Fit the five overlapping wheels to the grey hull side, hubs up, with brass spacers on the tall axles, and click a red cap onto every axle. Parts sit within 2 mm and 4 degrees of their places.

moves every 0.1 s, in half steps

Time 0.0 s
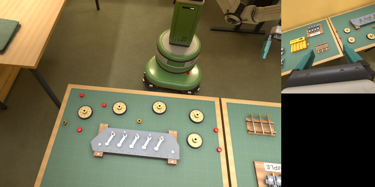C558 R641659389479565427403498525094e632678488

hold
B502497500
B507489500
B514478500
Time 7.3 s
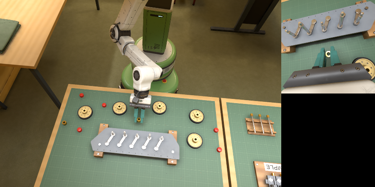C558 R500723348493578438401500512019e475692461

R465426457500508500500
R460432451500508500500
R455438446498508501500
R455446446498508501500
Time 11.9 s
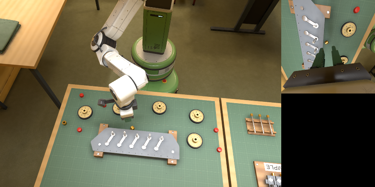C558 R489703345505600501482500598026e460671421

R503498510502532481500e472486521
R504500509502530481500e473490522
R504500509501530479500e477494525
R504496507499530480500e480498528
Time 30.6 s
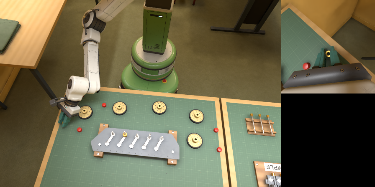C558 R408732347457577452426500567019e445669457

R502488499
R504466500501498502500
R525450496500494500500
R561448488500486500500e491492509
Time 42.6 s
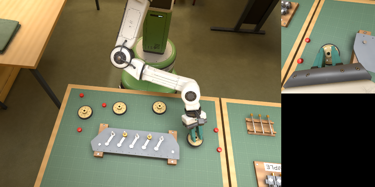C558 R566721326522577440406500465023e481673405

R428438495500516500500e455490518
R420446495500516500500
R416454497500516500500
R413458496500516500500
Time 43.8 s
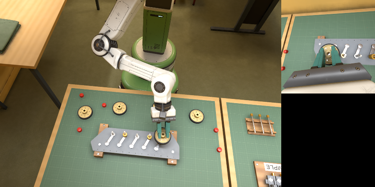C558 R528708324507577437401500490023e461670418

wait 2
R501500502
R501504502
R500506500
R498508501
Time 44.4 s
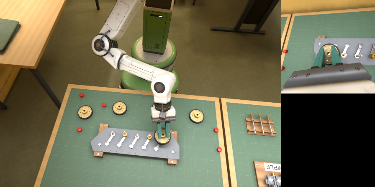C558 R528709324507577437401500490023e461670418

R498508501
R500510500
R500510500
R501508502
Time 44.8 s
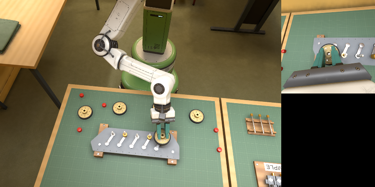C558 R527711324507577437401500490023e462671419

R501508502
R500510500
R500510500
R500508500
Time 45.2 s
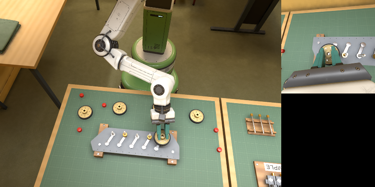C558 R528714324507577437401500490023e462672419

R500508500
R500510500
R498510501
R498508501
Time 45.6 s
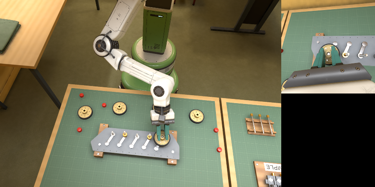C558 R528716324507577437401500490023e462672420

R498508501
R500510500
R500508500
hold
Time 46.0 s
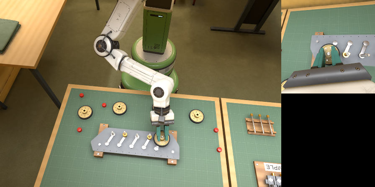C558 R528718324507577437401500490023e463673420

hold
R498500501500500500516
hold
hold
hold
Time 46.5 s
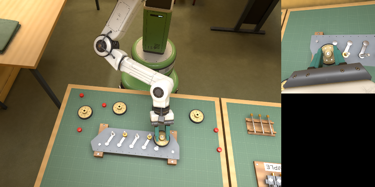C558 R527718324507577437401500490039e463673421

hold
hold
R501494502
R504476512500498500500e497500504
R512462523500496500500
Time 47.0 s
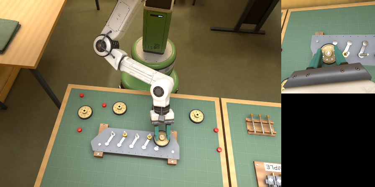C558 R528716325507577437401500489039e462673421

R544468543500488500500
R576482558501480502500
R592494564501476502500
R594504563500476500500
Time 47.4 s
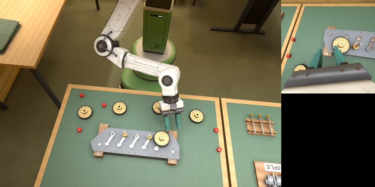C558 R541711336514577438403500477039e463673420

R596510562502476499500
R596512562503476501500e538518490
R596516562501476502500
R592520559500478500500
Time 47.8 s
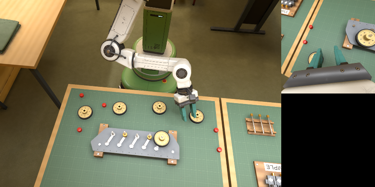C558 R562714350525578442408499460039e471677418

R576526549502480499500
R556530537502484499500
R530528521
R511522508500496500500
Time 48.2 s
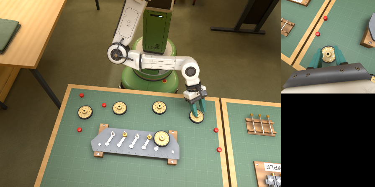C558 R575720358531578446413500450039e477680417

R501514502
R499508498
hold
R500500500
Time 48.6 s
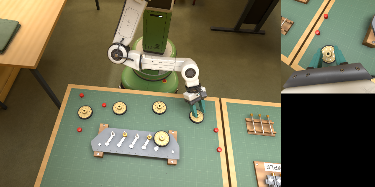C558 R575722358531578446414500449039e477680418

hold
hold
R504516500
R508532498
R506532499
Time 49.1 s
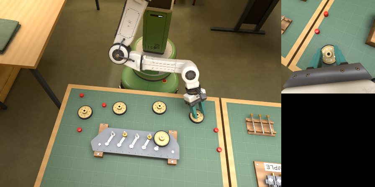C558 R576727358531578446414500449039e478681418

R503522501
hold
R500504500
hold
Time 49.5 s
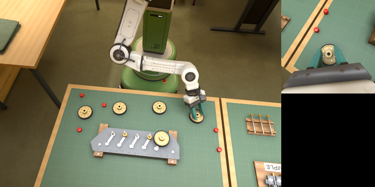C558 R576729358531578446414500449039e479682419

hold
R498498501500500500461
hold
hold
hold
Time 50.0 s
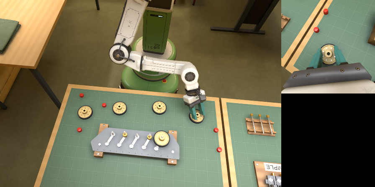C558 R576729358531578446414500449039e478682419

hold
hold
hold
hold
R500496500
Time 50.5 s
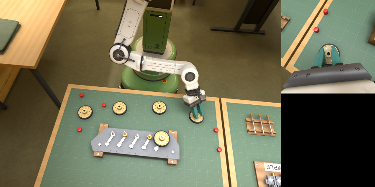C558 R576729358531578446414500449023e478681419

R497476499500502500500
R491454496500504500500
R463442485500510500500
R432440471500518500500
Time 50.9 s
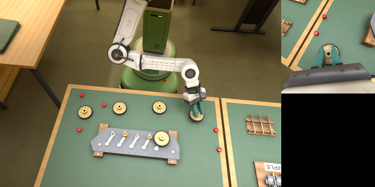C558 R572721356529578445412500453023e476680418

R413444465499522498500
R410452462500522500500
R407458461500522500500e459484516
R407460461500522500500e462484519
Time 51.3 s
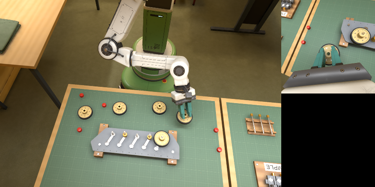C558 R553710348520578441405500468023e466675420

R405464462500522500500e462482517
R404466461500522500500e462478514
R403470459498522501500e465480515
R403472461498522501500e467480514
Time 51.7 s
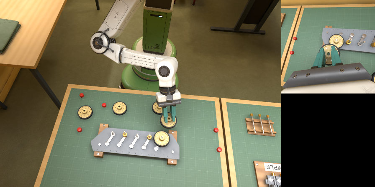C558 R532703340511578439401500483023e458671424

R400478461500522500500e470482515
R400484461500522500500e474482515
R402496460501522502500e477486516
R405506462501520502500
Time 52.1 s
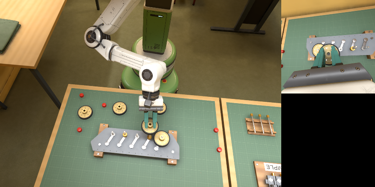C558 R511700331500578438400500500023e452667427

R426526472500518500500
R454540483498514501500
R480536492498508501500
R495522498
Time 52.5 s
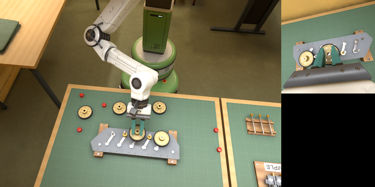C558 R499707326494578438401500510023e452668430

R499510503
R501502502
hold
hold
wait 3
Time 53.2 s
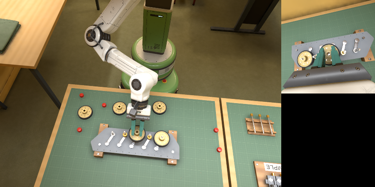C558 R499708327493578438401500510023e452669430

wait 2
R501502502
R501506502
R500508500
R500510500
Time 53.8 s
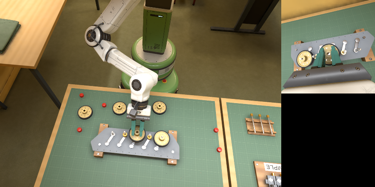C558 R499710327493578438401500510023e452669431

R500510500
R498510501
R499508503
R501508502
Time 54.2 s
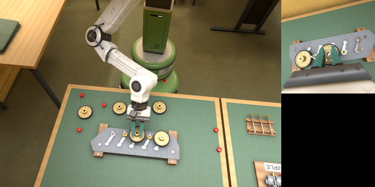C558 R499712327494578438401500510023e453670431

R500508500
R500510500
R500510500
R500508500
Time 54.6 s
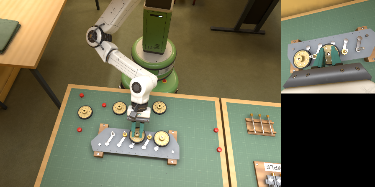C558 R499714327493578438401500510023e453671432

R500508500e506508504
R500510500
R500510500
R500508500
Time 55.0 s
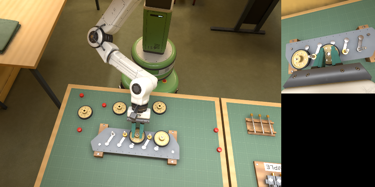C558 R499717327493578438401500510023e454672432

R500508500
R500506500
hold
hold
R500502500500500500516
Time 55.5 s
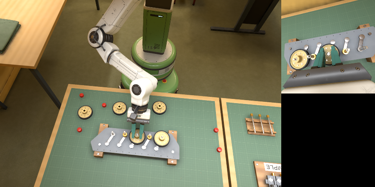C558 R499718327493578438401500510023e455673432

hold
hold
R500500500
hold
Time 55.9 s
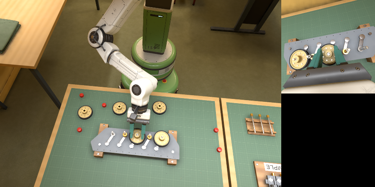C558 R499718327493578438401500510039e455673432

hold
R499496503
R501482515500502500500
R499470530
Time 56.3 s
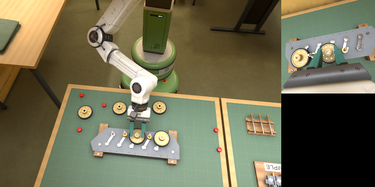C558 R499716329493578438401500511039e454672433

R485468550500508500500
R470476569502514499500
R459488579502516499500
R452500578500516500500e487508582
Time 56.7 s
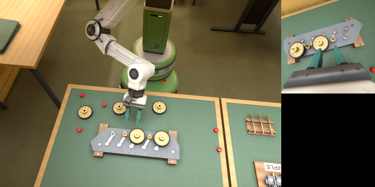C558 R492711343487578439402500520039e450673445

R449508577500516500500e489504586
R449512577502516499500e489498586
R446516576502516499500
R447522573502516499500
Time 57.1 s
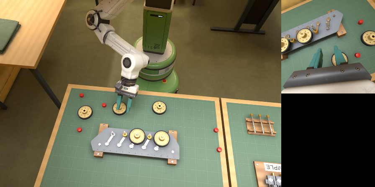C558 R481714360481579441405501532039e448673464

R456528560503512501500
R470532544501510502500
R485530523500506500500
R495522507
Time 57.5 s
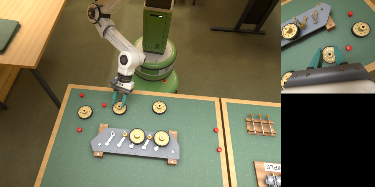C558 R475721368477579443407500537039e448671475

R500514500
R500508500
R500504500
hold
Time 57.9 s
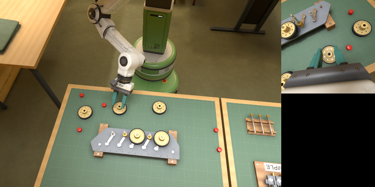C558 R475722368477579443407500537039e448672475

hold
hold
R500516500
R500530500
R500530500
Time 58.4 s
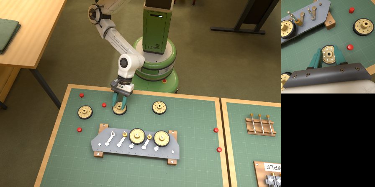C558 R475726368477579443407500537039e449673475

R500524500
hold
hold
hold
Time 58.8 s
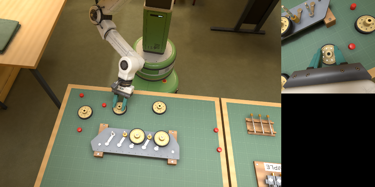C558 R475729368477579443407500537039e450674475

R498500501500500500461
hold
hold
hold
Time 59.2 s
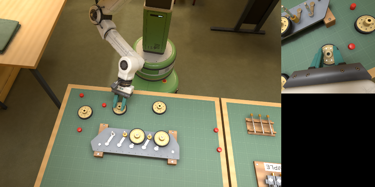C558 R475729368477579443407500537028e450673475

hold
hold
hold
hold
R500488500
